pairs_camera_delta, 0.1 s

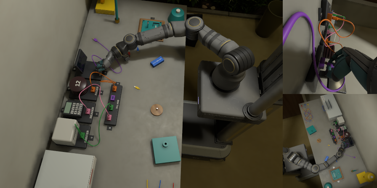R -228 -132 1177, -87 23 44, -18 69 -70, 1, tips 13 30 90, 16 47 92, 5 38 53. Base. Camera 1047, 4 -44 -90

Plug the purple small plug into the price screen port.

position x=+0 y=+1 z=+0 grip=-1 thumb thumb_x=+3 thumb_y=+10 thumb_z=-5 index index_x=+1 index_y=-10 index_z=-6 middle middle_x=+0 middle_y=+0 middle_z=+0 | base forward=+0 left=+0 turn_left=+0.0
